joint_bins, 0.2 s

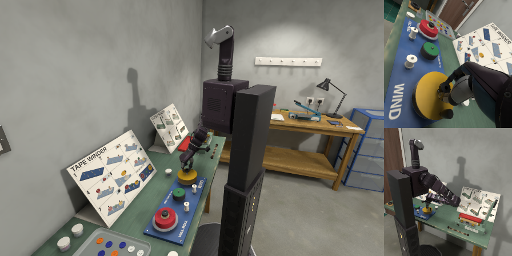R joints 45 19 -112 129 7 -67 51, 186 98 92, -1 0 -100, 31 95 0, 12, tips 13 22 104, 14 55 105, 5 38 53, -8 36 47, -18 35 43. Torso joints 792. Base. Camera -344 758 686, 56 -74 -38, -80 -61 1

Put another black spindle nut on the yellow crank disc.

127 129 127 127 127 130 128 0 128 128 128 128 128 128 128 128 128 128 128 128 128 128 128 128 128 128 128
